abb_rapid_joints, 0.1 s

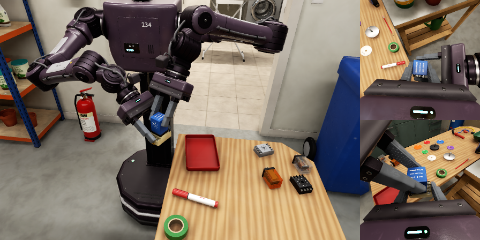R joints 64 18 -61 98 -52 -26 -99, 541 158 164, 41 72 -56, 87 -50 0, 56. L joints 97 58 -77 115 -75 -5 -62, 539 160 209, 50 -28 -82, -50 -87 0, 34. Torso joints 696. Camera 1090 293 607, -81 -11 -58, -14 99 0
T_ROB_R: MoveAbsJ [64.1,18.4,-61.1,98.0,-51.8,-25.9,-99.5], vmax, fine, tool0;
T_ROB_R: g_MoveTo 55.8;
T_ROB_L: MoveAbsJ [97.2,57.8,-76.5,115.5,-75.3,-5.0,-61.5], vmax, fine, tool0;
T_ROB_L: g_MoveTo 34.5;
Set_torso [696.3];

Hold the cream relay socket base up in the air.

T_ROB_R: MoveAbsJ [64.0,18.3,-61.5,97.6,-51.6,-26.0,-99.9], vmax, fine, tool0;
T_ROB_R: g_MoveTo 45.9;
T_ROB_L: MoveAbsJ [100.2,57.7,-78.2,115.1,-75.0,-3.2,-60.9], vmax, fine, tool0;
T_ROB_L: g_MoveTo 0.0;
